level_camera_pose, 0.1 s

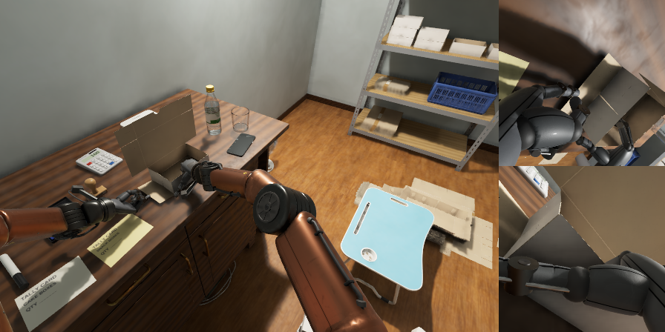R -224 630 650, -26 91 33, -56 -42 71, 50, tips 87 -15 61, 18 49 106, 4 45 102, -11 48 102. L -328 563 534, 56 -19 80, -11 -98 -15, 0, tips 28 -65 79, 25 -100 98, 5 -34 54, -8 -32 50. Camera 637, 0 66 75, 100 0 0
R444657412474591533444458571050t500500500i500500500m500500500r500500500 L418641384556481580489402485000t500500500i500500500m500500500r500500500

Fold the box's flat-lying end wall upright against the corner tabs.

R444659412475591532443459572049t500499500i500496500m500503503 L420637386557480580488402484000t500500501i500504502r500501501
